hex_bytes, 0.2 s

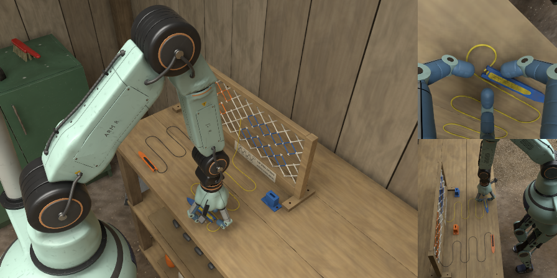R -1 913 650, 2 100 -1, -69 2 72, 36, tips 0 -26 133, 23 13 132, -23 13 132. Base. Camera 1742, -1 68 74, 100 1 0

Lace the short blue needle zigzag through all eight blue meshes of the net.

805805862800800800BEF800800800800800800800800800800800800
